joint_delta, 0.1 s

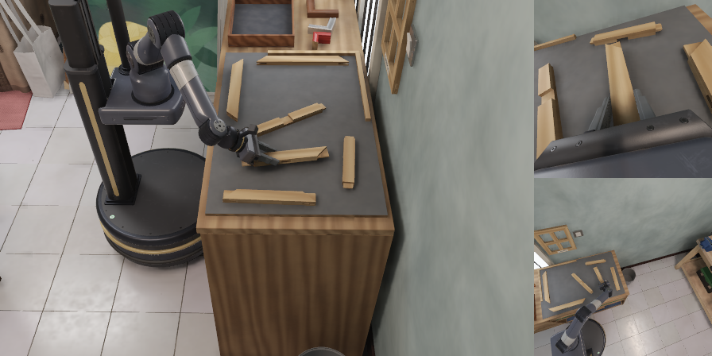R joints 58 53 69 66 55 74, 530 -428 46, 80 14 -58, 17 -99 -1, 40. Torso joints 431. Base. Camera 550 -1663 1253, -2 69 -73, 100 2 -1

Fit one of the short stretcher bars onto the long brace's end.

R471444552518445534487 B500500500
